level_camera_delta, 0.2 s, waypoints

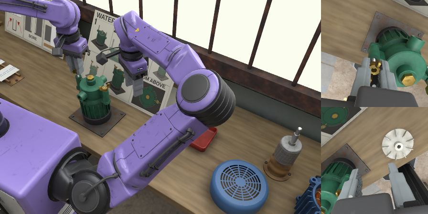R -71 637 694, 0 100 0, 51 0 -86, 44. L -275 659 805, 0 100 0, 93 0 -37, 16. Base. Camera 863, 1 72 69, 100 -2 0

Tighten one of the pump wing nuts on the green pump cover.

R499501501500500500500 L500508502500506500484
